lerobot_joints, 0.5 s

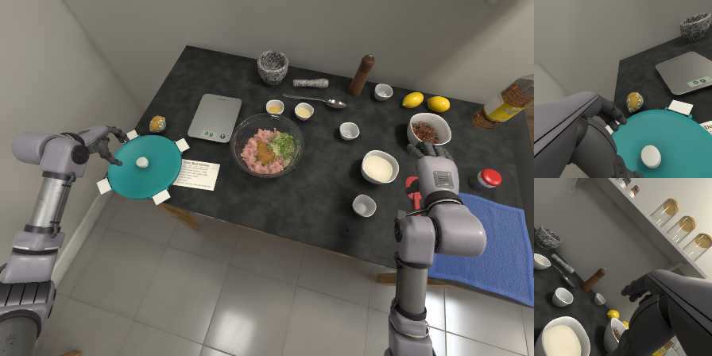R joints 0 14 126 0 -57 6, 530 -339 215, 53 -15 -84, 85 5 53, 96, tips 15 -12 123, 26 105 124, 5 106 125, -16 106 122, -40 102 103. L joints 12 46 93 46 -65 17, 538 515 125, 4 -17 -98, -98 -20 0, 71, tips 16 -3 124, 24 -90 125, 5 -89 125, -11 -40 66, -27 -38 59. Torso joints 528. Base. Head 7 66. Camera 219 7 758, 40 5 -91, 12 -99 0
{"right_j1.pos": 0.2, "right_j2.pos": 14.2, "right_j3.pos": 126.1, "right_j4.pos": -0.1, "right_j5.pos": -57.5, "right_j6.pos": 5.7, "right_grip.pos": 100, "right_thumb_x.pos": 15.1, "right_thumb_y.pos": -12.1, "right_thumb_z.pos": 123.1, "right_index_x.pos": 25.9, "right_index_y.pos": 105.4, "right_index_z.pos": 124.4, "right_middle_x.pos": 5.0, "right_middle_y.pos": 106.3, "right_middle_z.pos": 125.3, "right_ring_x.pos": -16.1, "right_ring_y.pos": 106.2, "right_ring_z.pos": 121.7, "right_little_x.pos": -39.7, "right_little_y.pos": 102.0, "right_little_z.pos": 103.2, "left_j1.pos": 11.6, "left_j2.pos": 45.7, "left_j3.pos": 93.0, "left_j4.pos": 45.7, "left_j5.pos": -65.4, "left_j6.pos": 17.1, "left_grip.pos": 74, "left_thumb_x.pos": 15.5, "left_thumb_y.pos": -3.2, "left_thumb_z.pos": 124.3, "left_index_x.pos": 24.4, "left_index_y.pos": -90.1, "left_index_z.pos": 125.4, "left_middle_x.pos": 5.0, "left_middle_y.pos": -89.1, "left_middle_z.pos": 125.0, "left_ring_x.pos": -11.3, "left_ring_y.pos": -40.5, "left_ring_z.pos": 65.8, "left_little_x.pos": -27.1, "left_little_y.pos": -38.0, "left_little_z.pos": 59.3, "t1.pos": 528.2, "forward.pos": 0.0, "left.pos": 0.0, "turn_left.pos": 0.0, "pan.pos": 6.9, "tilt.pos": 66.0}

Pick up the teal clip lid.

{"right_j1.pos": 0.2, "right_j2.pos": 14.2, "right_j3.pos": 126.0, "right_j4.pos": -0.1, "right_j5.pos": -57.4, "right_j6.pos": 5.7, "right_grip.pos": 100, "right_thumb_x.pos": 15.0, "right_thumb_y.pos": -12.0, "right_thumb_z.pos": 123.1, "right_index_x.pos": 25.9, "right_index_y.pos": 105.4, "right_index_z.pos": 124.5, "right_middle_x.pos": 5.0, "right_middle_y.pos": 106.3, "right_middle_z.pos": 125.3, "right_ring_x.pos": -16.1, "right_ring_y.pos": 106.2, "right_ring_z.pos": 121.8, "right_little_x.pos": -39.7, "right_little_y.pos": 102.0, "right_little_z.pos": 103.2, "left_j1.pos": 12.4, "left_j2.pos": 36.2, "left_j3.pos": 84.5, "left_j4.pos": 39.3, "left_j5.pos": -59.9, "left_j6.pos": 10.4, "left_grip.pos": 56, "left_thumb_x.pos": 15.4, "left_thumb_y.pos": -13.5, "left_thumb_z.pos": 124.1, "left_index_x.pos": 24.2, "left_index_y.pos": -82.8, "left_index_z.pos": 125.3, "left_middle_x.pos": 5.0, "left_middle_y.pos": -83.9, "left_middle_z.pos": 125.1, "left_ring_x.pos": -11.4, "left_ring_y.pos": -40.4, "left_ring_z.pos": 64.9, "left_little_x.pos": -27.2, "left_little_y.pos": -38.0, "left_little_z.pos": 58.3, "t1.pos": 528.2, "forward.pos": 0.0, "left.pos": 0.0, "turn_left.pos": 0.0, "pan.pos": 6.9, "tilt.pos": 66.0}
